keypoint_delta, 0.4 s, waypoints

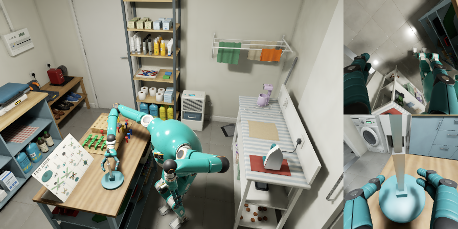R -475 1252 1077, 8 49 -87, -100 -1 -9, 69, tips 0 -43 145, 12 43 146, -12 42 146. L -22 1071 731, 0 100 0, -59 0 81, 126, tips 0 75 145, 12 -74 147, -12 -74 147. Base. Camera 2201, -1 58 81, 100 2 0

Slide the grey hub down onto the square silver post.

R483440601478513494470532530t500499500i500500500m500501500 L500500500 B500500500
